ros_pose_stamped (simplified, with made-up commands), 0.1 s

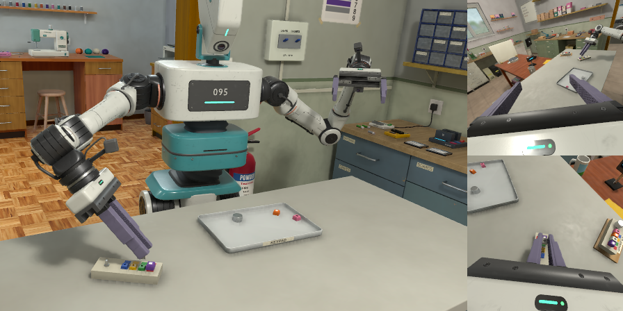R 635 -353 68, 29 58 -76, 89 -45 0, 15. L 358 361 308, 76 -58 -30, -62 -78 -6, 128. Base. Camera 1401 -536 518, -86 41 -30, 41 91 7
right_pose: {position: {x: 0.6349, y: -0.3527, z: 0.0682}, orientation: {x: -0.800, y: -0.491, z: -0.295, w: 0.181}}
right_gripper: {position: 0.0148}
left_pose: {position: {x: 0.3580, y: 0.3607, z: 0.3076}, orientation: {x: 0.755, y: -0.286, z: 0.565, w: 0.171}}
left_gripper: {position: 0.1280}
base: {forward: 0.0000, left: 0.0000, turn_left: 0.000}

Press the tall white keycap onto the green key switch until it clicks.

right_pose: {position: {x: 0.6347, y: -0.3533, z: 0.0643}, orientation: {x: -0.800, y: -0.490, z: -0.295, w: 0.180}}
right_gripper: {position: 0.0000}
